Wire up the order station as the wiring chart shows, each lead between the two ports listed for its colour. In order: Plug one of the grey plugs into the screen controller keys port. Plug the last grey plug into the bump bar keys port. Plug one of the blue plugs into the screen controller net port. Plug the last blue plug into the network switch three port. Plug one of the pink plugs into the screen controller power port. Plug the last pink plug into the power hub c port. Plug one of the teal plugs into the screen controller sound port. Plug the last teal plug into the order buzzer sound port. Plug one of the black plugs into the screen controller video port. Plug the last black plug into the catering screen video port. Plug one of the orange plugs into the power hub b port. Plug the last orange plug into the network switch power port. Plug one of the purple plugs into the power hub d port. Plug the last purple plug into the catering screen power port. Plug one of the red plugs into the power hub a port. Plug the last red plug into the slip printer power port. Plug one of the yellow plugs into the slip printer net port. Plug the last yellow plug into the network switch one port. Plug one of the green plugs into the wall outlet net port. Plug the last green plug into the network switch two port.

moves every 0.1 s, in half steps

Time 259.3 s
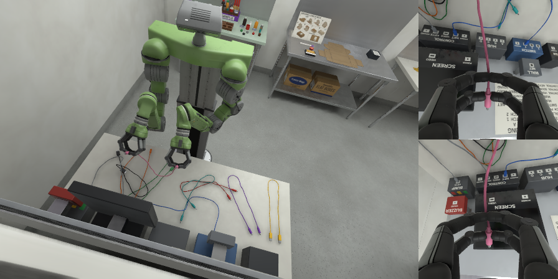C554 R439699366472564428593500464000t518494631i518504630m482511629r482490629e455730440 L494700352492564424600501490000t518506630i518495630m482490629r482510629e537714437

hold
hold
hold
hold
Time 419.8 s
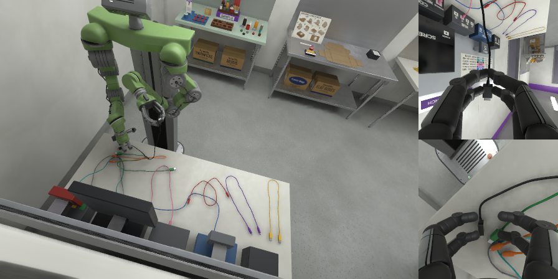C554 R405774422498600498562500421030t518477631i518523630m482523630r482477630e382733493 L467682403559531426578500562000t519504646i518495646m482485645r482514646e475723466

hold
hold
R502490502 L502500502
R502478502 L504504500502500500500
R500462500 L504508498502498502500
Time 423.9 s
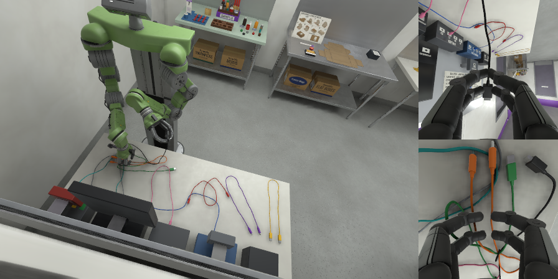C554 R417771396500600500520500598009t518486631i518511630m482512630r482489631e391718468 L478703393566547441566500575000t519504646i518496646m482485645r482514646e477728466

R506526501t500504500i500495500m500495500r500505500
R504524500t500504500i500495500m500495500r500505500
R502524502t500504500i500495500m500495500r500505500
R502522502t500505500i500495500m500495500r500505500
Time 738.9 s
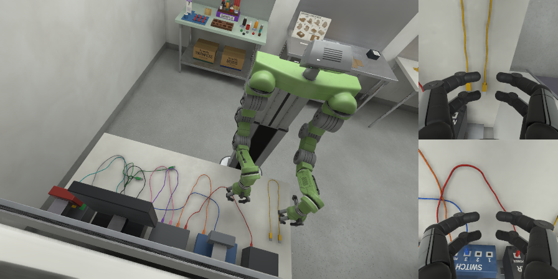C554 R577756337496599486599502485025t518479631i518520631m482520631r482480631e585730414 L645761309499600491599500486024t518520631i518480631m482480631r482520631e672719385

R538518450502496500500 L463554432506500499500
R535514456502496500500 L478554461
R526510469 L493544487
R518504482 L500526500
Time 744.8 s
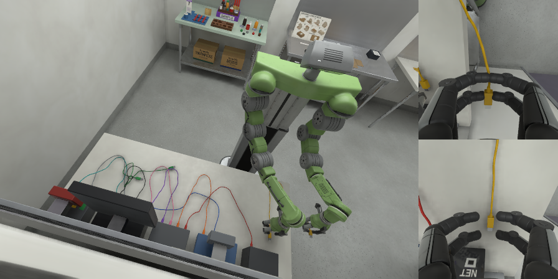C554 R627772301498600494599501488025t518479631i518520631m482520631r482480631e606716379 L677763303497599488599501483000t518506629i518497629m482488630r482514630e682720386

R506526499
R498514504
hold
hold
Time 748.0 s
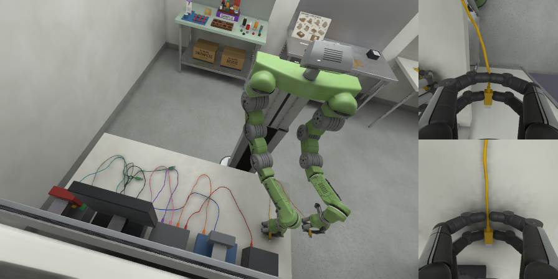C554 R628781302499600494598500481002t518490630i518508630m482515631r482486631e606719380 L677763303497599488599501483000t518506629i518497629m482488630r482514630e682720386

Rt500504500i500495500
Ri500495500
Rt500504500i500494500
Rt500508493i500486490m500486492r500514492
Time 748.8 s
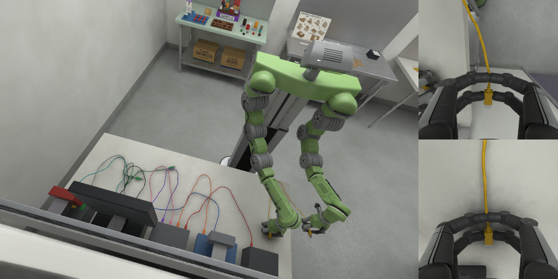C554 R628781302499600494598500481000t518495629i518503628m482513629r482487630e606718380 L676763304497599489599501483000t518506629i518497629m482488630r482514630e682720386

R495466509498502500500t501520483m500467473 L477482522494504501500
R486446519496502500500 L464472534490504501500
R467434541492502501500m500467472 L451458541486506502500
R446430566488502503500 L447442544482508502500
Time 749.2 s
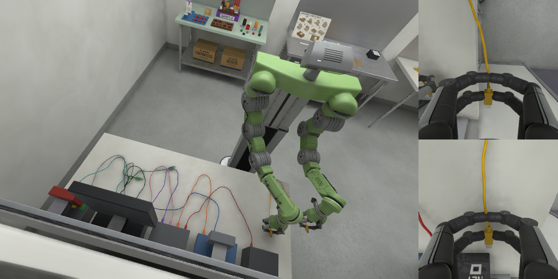C554 R625771305499600491598500480000t519494629i518504629m482513630r482487630e604722385 L670757309496598481598500480000t518506629i518497629m482488630r482514630e681721394

R434430585485504504500 L454426537477504504500
R432428589485504504500 L471414523471498507500
R437418579481506506500 L487408511469494509500
R451404561473508509500 L496406504469494509500
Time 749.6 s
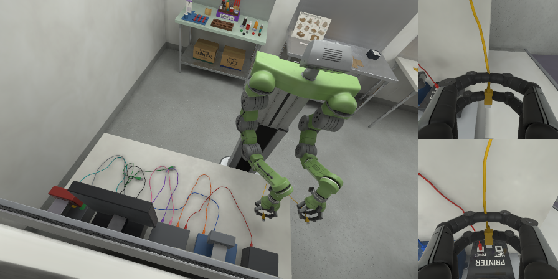C554 R611755322496597478597499477000t519494629i518504629m482513630r482487630e597730403 L663740314492592462598500480000t518506629i518497629m482488630r482514630e680722403

R468388539467510510500e494496534 L498406498469494507500e502492516
R486378519462510512500 L498406498467492504500
R496372504460510514500 L498406500467492504500
R500370498460510516500e519468508 L500404500467492506500e495510491
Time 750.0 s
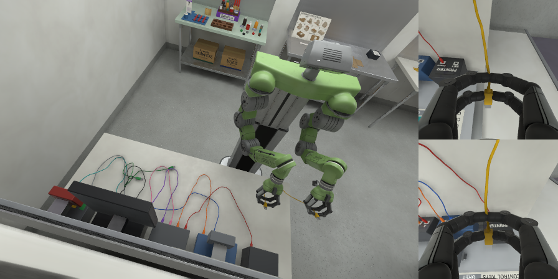C554 R607730326486587453596499471000t519494629i518504629m482513630r482487630e598729409 L662719313491580441599500485000t518506629i518497629m482488630r482514630e681721406

R500374498460510516500e522468504 L500410500469494505500
R500380498460510516500e524476499 L498422500473494503500
R500400498466508512500e523482494 L498440500480496502500
R500428500477506509500 L498458500486496502500
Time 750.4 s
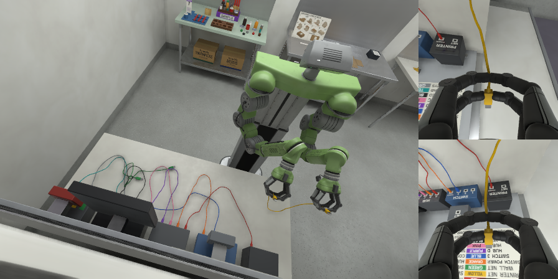C554 R607705325475569432593500464000t519495629i518504629m482513630r482487630e603723410 L662702312492567426599500489000t518506629i518497629m482488630r482514630e679721403

R500460500487504507500 L500476500492498501500
R500484502
R500496502498500500500
hold
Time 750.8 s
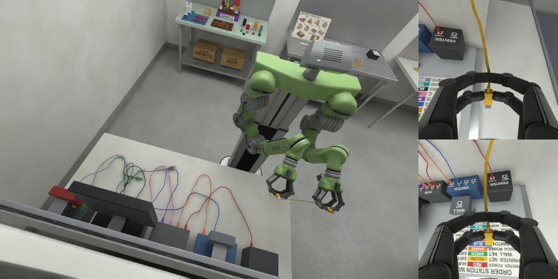C554 R606700325472564429593500463000t519495629i518504629m482513630r482487630e604722409 L662699311492564424600500490000t518506629i518497629m482488630r482514630e679721403

hold
L500498504
hold
R502500502
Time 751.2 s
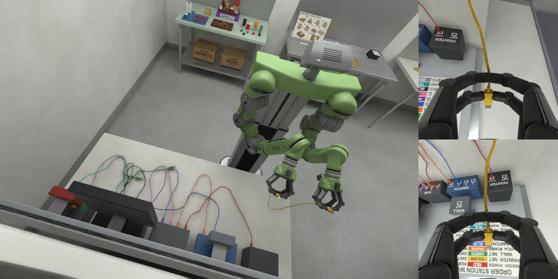C554 R606700325472564429593500463000t519495629i518504629m482513630r482487630e604722409 L662699311492564424600500490000t518506629i518497629m482488630r482514630e679721403

hold
hold
hold
hold
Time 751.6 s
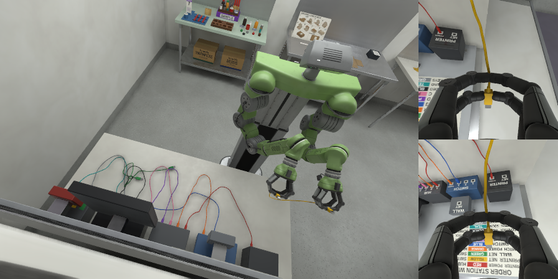C554 R607700325472564429593500463000t519495629i518504629m482513630r482487630e604722409 L662699311492564424600500490000t518506629i518497629m482488630r482514630e679721403

hold
hold
hold
hold
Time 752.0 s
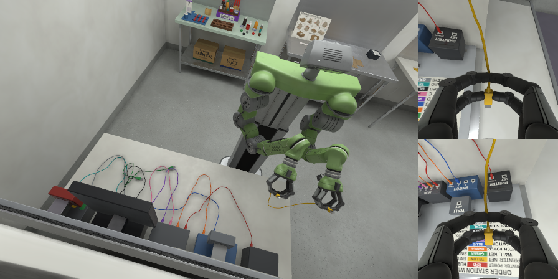C554 R607700325472564429593500463000t519495629i518504629m482513630r482487630e604722409 L662699311492564424600500490000t518506629i518497629m482488630r482514630e679721403

hold
hold
hold
hold
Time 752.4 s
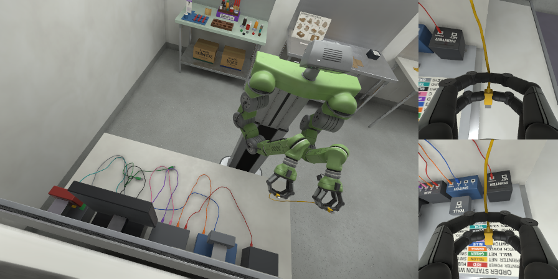C554 R607700325472564429593500463000t519495629i518504629m482513630r482487630e604722409 L662699311492564424600500490000t518506629i518497629m482488630r482514630e679721403

hold
hold
hold
hold
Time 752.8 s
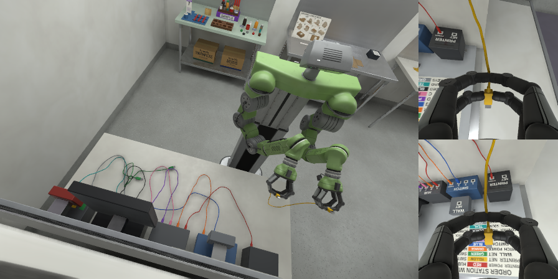C554 R607700325472564429593500463000t519495629i518504629m482513630r482487630e604722409 L662699311492564424600500490000t518506629i518497629m482488630r482514630e679721403

hold
hold
hold
hold
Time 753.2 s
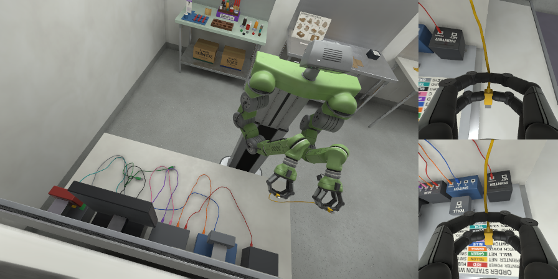C554 R607700325472564429593500463000t519495629i518504629m482513630r482487630e604722409 L662699311492564424600500490000t518506629i518497629m482488630r482514630e679721403

hold
hold
hold
hold
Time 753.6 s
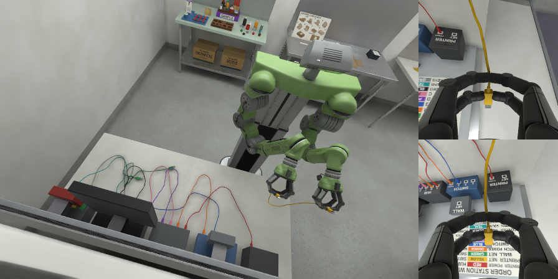C554 R607700325472564429593500463000t519495629i518504629m482513630r482487630e604722409 L662699311492564424600500490000t518506629i518497629m482488630r482514630e679721403

hold
hold
hold
hold
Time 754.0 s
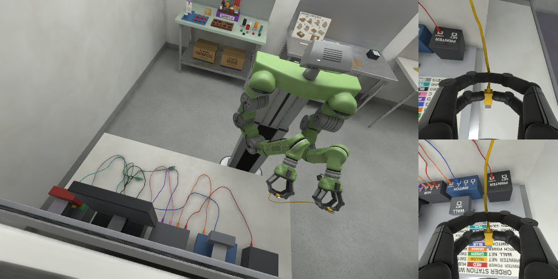C554 R607700325472564429593500463000t519495629i518504629m482513630r482487630e604722409 L662699311492564424600500490000t518506629i518497629m482488630r482514630e679721403

hold
hold
hold
hold
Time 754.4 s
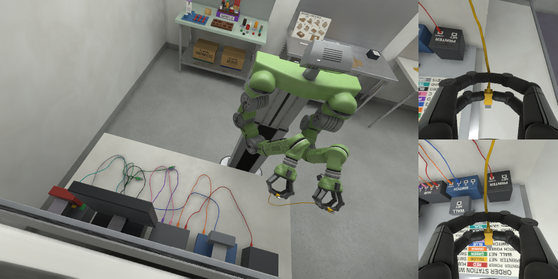C554 R607700325472564429593500463000t519495629i518504629m482513630r482487630e604722409 L662699311492564424600500490000t518506629i518497629m482488630r482514630e679721403

hold
hold
hold
hold
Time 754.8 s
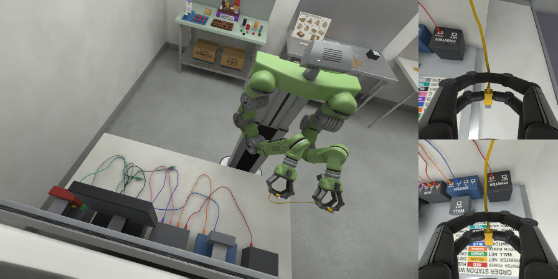C554 R607700325472564429593500463000t519495629i518504629m482513630r482487630e604722409 L662699311492564424600500490000t518506629i518497629m482488630r482514630e679721403

hold
hold
hold
hold
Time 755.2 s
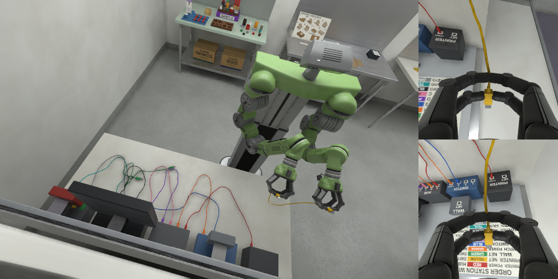C554 R607700325472564429593500463000t519495629i518504629m482513630r482487630e604722409 L662699311492564424600500490000t518506629i518497629m482488630r482514630e679721403

hold
hold
hold
R498502502 L498502502
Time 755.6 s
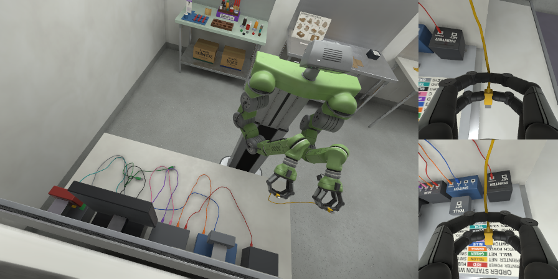C554 R607700325472564429593500463000t519495629i518504629m482513630r482487630e604722409 L662699311492564424600500490000t518506629i518497629m482488630r482514630e679721403

R492514499504500498500 L490514501504500500500
R482530496510498497500 L478530498510502499500
R467558490519496494500 L457558491519504496500
R453584485527494489500 L439584485527506497500
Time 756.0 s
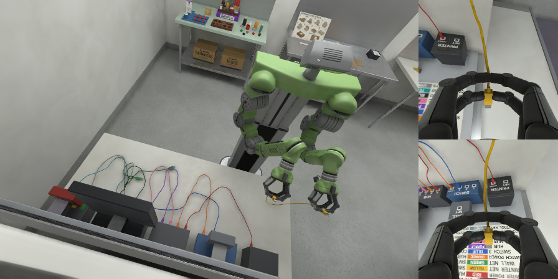C554 R603707323474570434593500464000t519495629i518504629m482513630r482487630e601724409 L658707310492570429599500489000t518506629i518497629m482488630r482514630e678721402

R444602480532494487500 L427600484531506495500
R442608477534494488500 L425606484533506496500
R442610477536492488500 L425608484535508496500
R442610479536492488500 L425608484535508496500
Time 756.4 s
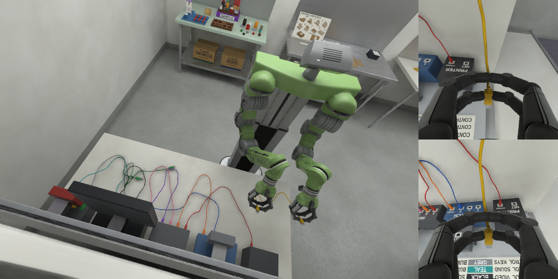C554 R592730319484586452595500469000t519495629i518504629m482513630r482487630e593727406 L642729307492585448599499484000t518506629i518497629m482488630r482514630e673722395

R442612479535492490500 L423608483533508496500
R440612477535494490500 L423610483533506494500
R440610475535494490500 L423610483535506494500
R445606474533494492500t499520483 L426606480533508494500
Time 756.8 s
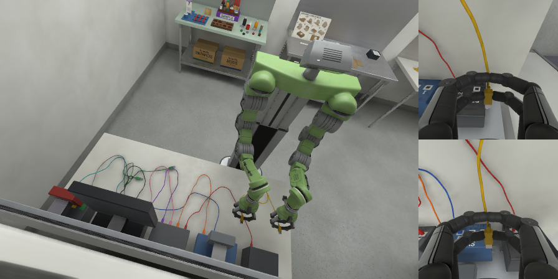C554 R579755314493597477596500474000t519495629i518504629m482513630r482487630e586728398 L626753303495596472598499480000t518506629i518497629m482488630r482514630e664721384

R456586465527494493500 L439588469527506495500
R469562456519496494500 L454568459523504496500
R479538451512498497500i500470471 L471546451516502500500
R487526452510500499500 L485530450510500501500
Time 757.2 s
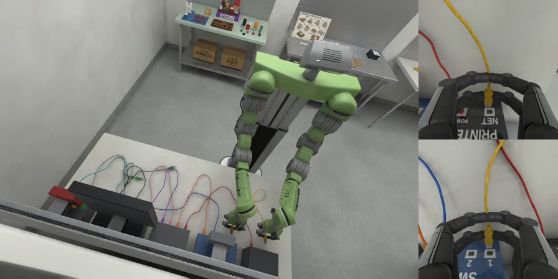C554 R571770306499600494597500477000t518495629i518504629m482513630r482487630e581722385 L615770295499599490597499476000t518506629i518497629m482488630r482514630e655716369

R494512465 L494516461506500501500
R498504480502500500500 L497508475
R501500492 L499500490500500502500
L502498498
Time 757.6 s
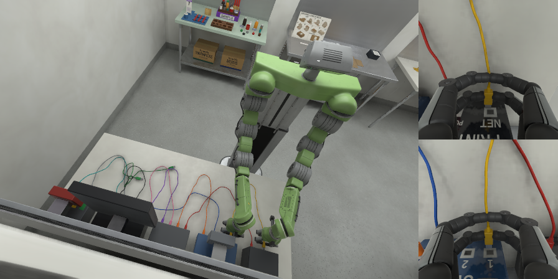C554 R570773300499600497597500477000t518494629i518504629m482513630r482487630e580717379 L614773289499600494597500476000t518506629i518497629m482488630r482514630e652711362

hold
hold
hold
hold
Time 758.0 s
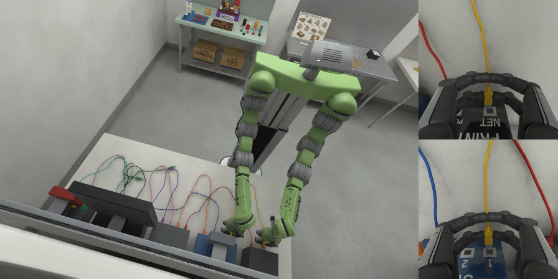C554 R570773300499600497597500477000t518494629i518504629m482513630r482487630e580718379 L614773289498600493597500477000t518506629i518497629m482488630r482514630e652711362

R502498500
L504498502
hold
hold
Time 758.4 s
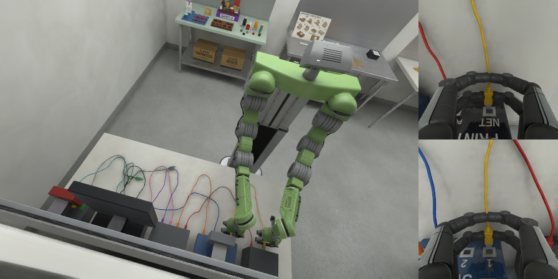C554 R571773300499600497597500477000t518494629i518504629m482513630r482487630e580717379 L614773289498600493597500476000t518506629i518497629m482488630r482514630e653711362

hold
R500498500 L502498500
R498498496 L502498496500500498500
R499498492 L503498492
R499496490498500502500 L503498490
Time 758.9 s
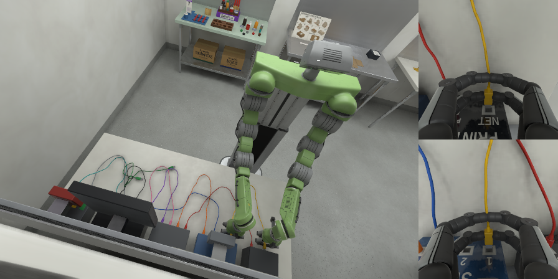C554 R570773298499600497597500477000t518494629i518504629m482513630r482487630e580716377 L614773288499600493597499477000t518506629i518497629m482488630r482514630e652710360

R499498492 L503498490
R499496492 L501498492
R497496492 L499496492
R497498492 L499498492
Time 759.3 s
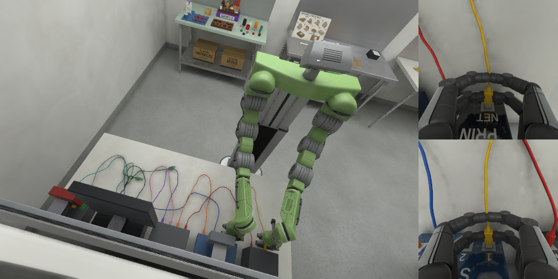C554 R570773296499600496597501477000t518494629i518504629m482513630r482487630e580715376 L614773285499600494597499476000t518506629i518497629m482488630r482514630e652708358

R497498490 L499498490
R498498486 L498498486
R496498483 L496498481
R496496481 L496498479
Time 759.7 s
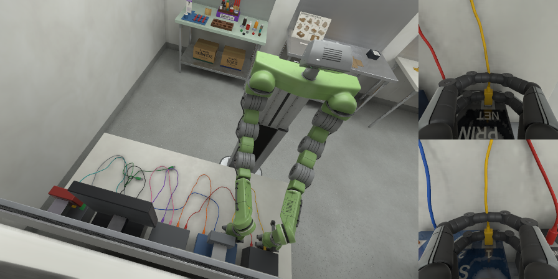C554 R569773294499600496597501477000t518494629i518504629m482513630r482487630e579712373 L614773284499600494597499477000t518506629i518497629m482488630r482514630e650706356

R496496481 L496496479
R496496481 L496496479
R494498481 L498496482
R494498479
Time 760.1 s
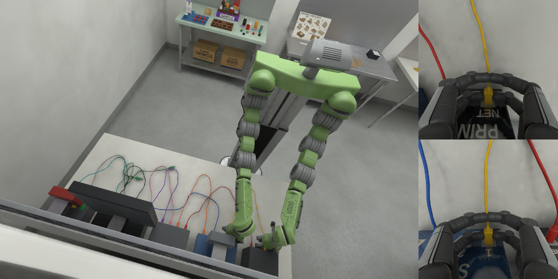C554 R569773293499600496597500476000t518494629i518504629m482513630r482487630e579709371 L614773283499600494597499477000t518506629i518497629m482488630r482514630e649703353

L496496481
R494498481
R497498490 L499498490
R498496498 L502498498
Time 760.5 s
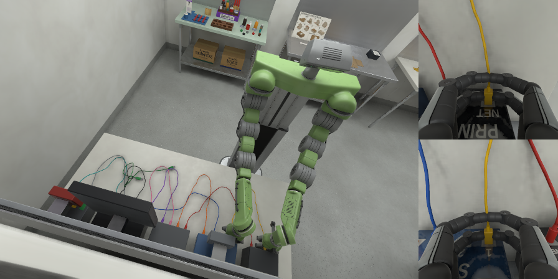C554 R569773293499600496597500476000t518494629i518504629m482513630r482487630e579710371 L614773283499600494597499477000t518506629i518497629m482488630r482514630e650703353

R500496500 L502498500
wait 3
Rt500518485i500473475m500469475r500531474 Lt501482485i500528475m500531475r500468474
Rt500507493i500487489m500481488r500519487 Lt500493493i500513489m500519488r500480487
Rt500493500i500507499m500498498r500502498 Lt500507500i500493499m500501498r500498497
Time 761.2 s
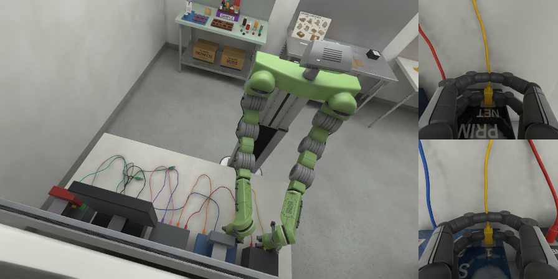C554 R569773293499600496597500477000t518494629i518503629m482513630r482487630e579711372 L614773283499600493597499477000t519507629i518496629m482488630r482513630e650705355

Rt500487503i500515502m500505501r500495501 Lt500512502i500485501m500494500r500505500
R498498498t500486503i500517503m500507501r500493500 Lt500513503i500483503m500493501r500506501
Rt501490502i500514503m500507501r500494501 Li500487502m500493501r500506501
Rt501498500i500505501m500503501r500497500 Lt500502500i500495501m500497501r500503501
